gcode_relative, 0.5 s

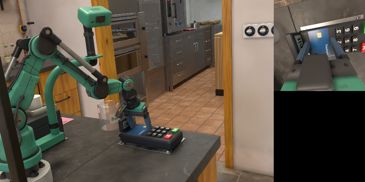R 150 373 54, 0 35 -94, 100 0 0, 59. Camera 672 -420 433, -53 81 -26, 84 53 -9

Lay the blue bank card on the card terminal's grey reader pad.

G91 G1 X0.4 Y-21.1 Z66.1 A0.0 B0.0 C0.0 S58.9
